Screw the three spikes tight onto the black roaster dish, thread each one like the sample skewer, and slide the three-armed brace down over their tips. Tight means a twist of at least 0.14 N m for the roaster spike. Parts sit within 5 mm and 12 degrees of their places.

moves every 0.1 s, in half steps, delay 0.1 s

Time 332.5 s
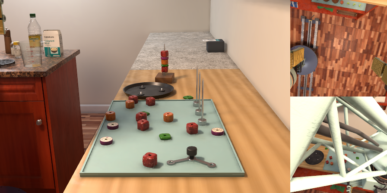C517 R390527485500600500494500400176e331380566

hold
B504500500
B514500500
B527499500
B540499500
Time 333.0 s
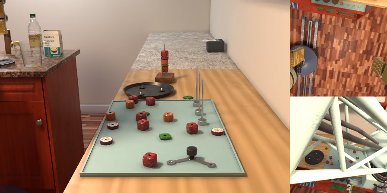C517 R393527485501600500494500400176e333379566

B550499500
B557499500
B560499500
B559498499
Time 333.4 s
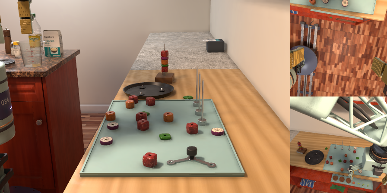C517 R414527483500600500494500400176e352379565

B555498500
B547499500
B536500500
B523500500
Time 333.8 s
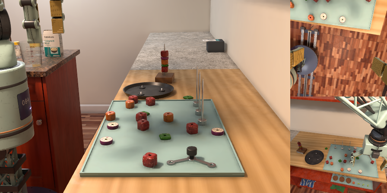C517 R437527481500600500494500400176e375380562

B510500500
hold
hold
hold
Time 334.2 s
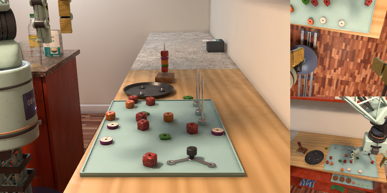C517 R440527481500600500494500400176e382380562

hold
hold
R519510515500500500460
R542524532500500500460
R567536548500500500460
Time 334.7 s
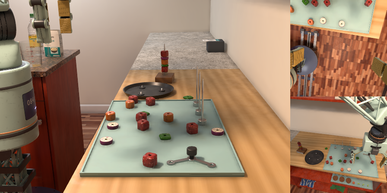C517 R441527482500600500494500400176e382380562

R577542559500500500460
R583546562500500500460
R584546564500500500460
R584546564501500497460
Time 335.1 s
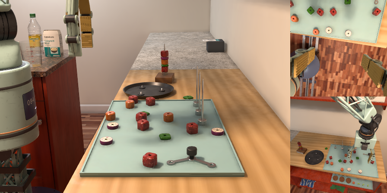C517 R457536493499600500494500400123e392382563

R585546566503500496460
R586544563502500495461
R586546563
R584546564
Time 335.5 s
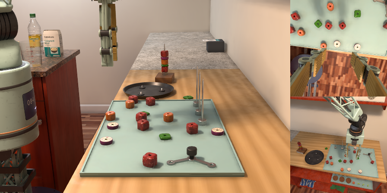C517 R474545507498600499494499400065e405387565

R586546563
R586546563
R584546564
R586546563
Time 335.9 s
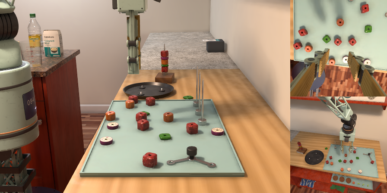C517 R492555520498600499494499400055e418392568

R586546563
R584546564
R586546563
R586546563
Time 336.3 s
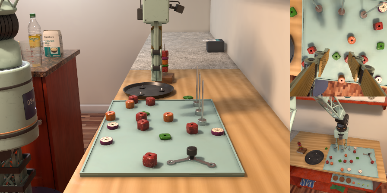C517 R510565533498600499494499400055e433400572

R586546563
R586546563
R582544560
R567538548
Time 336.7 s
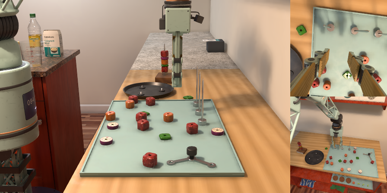C517 R528574546498600499494499400055e447410577

R548526535
R526512518
hold
hold
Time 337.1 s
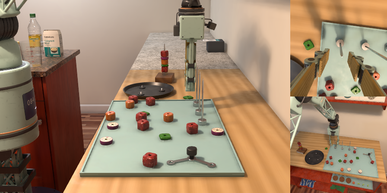C517 R538580555499600499494499400055e456416581

hold
hold
hold
R512520498500500500491
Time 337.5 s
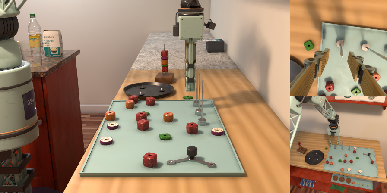C517 R538580554500600500494500400055e455416581

R525540496
R531558495
R529558496
R519552497
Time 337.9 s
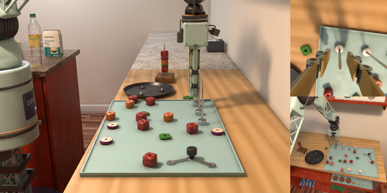C517 R542587554499600500494500400046e460422579

R509544500
R500522500
R500508500
hold
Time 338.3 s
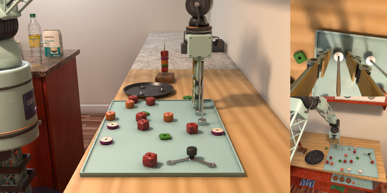C517 R545596554499600500494500400046e465428578

R500500500500500500460
R500500500500500500460
R500500500500500500460
R500500500500500500463
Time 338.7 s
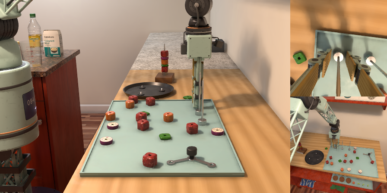C517 R545596553500600500494500400037e465428578

R500500500
hold
hold
hold
R498480501500494500500
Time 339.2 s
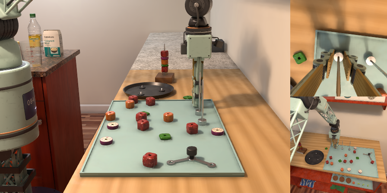C517 R545596553500600500494500400027e465428578

R495460507500488500500
R481454528500478500500
R467468549500470500500
R455484569501464502500
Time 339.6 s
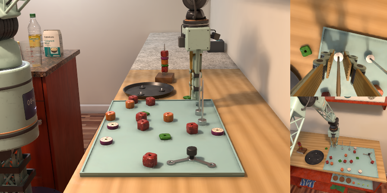C517 R542589557501600500506500400027e462423580

R448494580501464502500
R442502583499464503500
R442502583502464504500
R444502582502462504500
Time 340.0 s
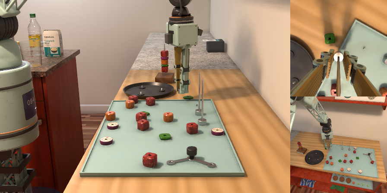C517 R531588573501600499532498405027e456415590

R446502581502462504500
R442502583502462504500
R444502582502464504500
R444502582504464503500
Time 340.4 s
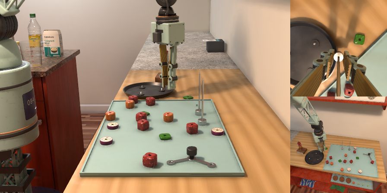C517 R519589591501600498556498417027e452408600

R444502582504464503500
R444502582504464503500
R444502582502462504500
R444502582502462504500
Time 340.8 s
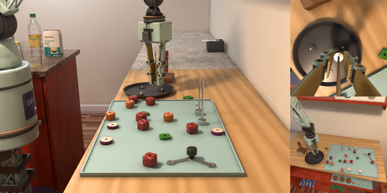C517 R508590608501600499576498435027e447404610

R448502580504464503500
R455502565504472503500
R468502547502480504500
R482500526504488503500
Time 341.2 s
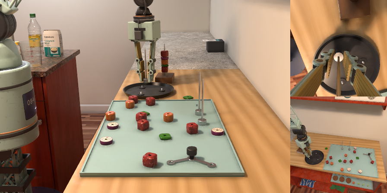C517 R497590623501600499589498455027e443400620

R496500509504496503500
hold
hold
R491506487
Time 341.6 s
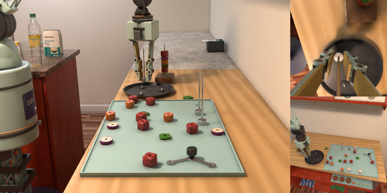C517 R496590625500600500591500458027e443400622

R482512475
R485516476
R493516488
R499516498
